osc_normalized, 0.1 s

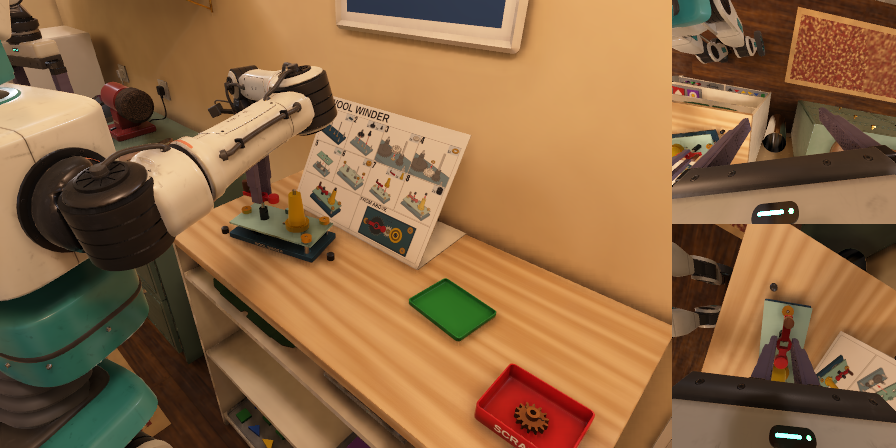R 529 -39 950, 0 0 -100, 100 -1 0, 26. L 363 369 1133, 0 0 -100, 0 100 0, 128. Base. Camera -193 -625 1454, 74 40 -54, 46 -89 -3

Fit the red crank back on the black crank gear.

[0.000, 0.000, -0.006, -0.001, 0.000, 0.015, 1.00, 0.000, 0.000, 0.000, 0.000, 0.000, 0.000, -1.00, 0.000, 0.000, 0.000]
